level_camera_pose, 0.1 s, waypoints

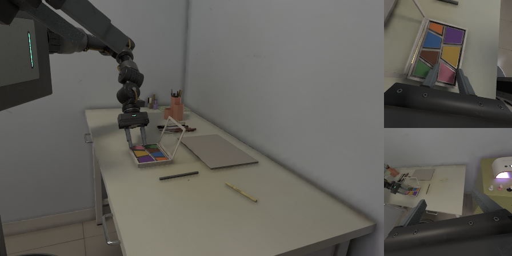R -123 4 363, 61 56 56, 67 1 -74, 110. L -183 387 997, 27 81 -51, -90 4 -42, 43. Camera 420, 2 30 95, 100 -6 0
R469501341561556556567501426110 L454597499527581449410504458043

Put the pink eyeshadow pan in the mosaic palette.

L454595499527581448409503458044
